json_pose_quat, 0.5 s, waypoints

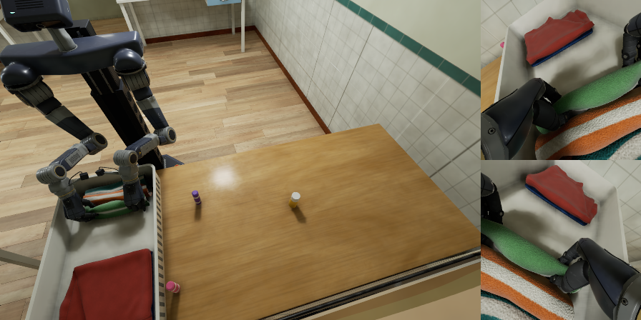R 537 -77 840, -12 17 -98, 99 3 -12, 13, tips 18 23 125, 21 51 126, 6 50 126, -13 47 122, -27 49 110. L 533 91 840, -11 -18 -98, -99 -2 11, 12, tips 17 -31 124, 19 -59 126, 4 -58 125, -13 -56 122, -28 -88 110. Base. Camera 1056 467 1733, -58 14 -80, 24 97 -1
{"right": {"position": [0.537, -0.077, 0.840], "rotation": [0.104, -0.697, -0.710, -0.017], "gripper": 0.013, "thumb": [0.018, 0.023, 0.125], "index": [0.021, 0.051, 0.126], "middle": [0.006, 0.050, 0.126], "ring": [-0.013, 0.047, 0.122], "little": [-0.027, 0.049, 0.110]}, "left": {"position": [0.533, 0.091, 0.840], "rotation": [0.102, 0.715, -0.691, 0.022], "gripper": 0.012, "thumb": [0.017, -0.031, 0.124], "index": [0.019, -0.059, 0.126], "middle": [0.004, -0.058, 0.125], "ring": [-0.013, -0.056, 0.122], "little": [-0.028, -0.088, 0.110]}, "base": [0.000, 0.000, 0.000]}

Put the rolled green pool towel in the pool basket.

{"right": {"position": [0.537, -0.079, 0.843], "rotation": [0.130, -0.697, -0.705, 0.012], "gripper": 0.001, "thumb": [0.019, 0.062, 0.111], "index": [0.019, 0.031, 0.117], "middle": [0.005, 0.040, 0.120], "ring": [-0.011, 0.043, 0.120]}, "left": {"position": [0.533, 0.092, 0.843], "rotation": [0.129, 0.719, -0.683, -0.008], "gripper": 0.000, "thumb": [0.019, -0.060, 0.112], "index": [0.020, -0.040, 0.118], "middle": [0.004, -0.050, 0.122], "ring": [-0.012, -0.053, 0.120], "little": [-0.028, -0.089, 0.110]}}
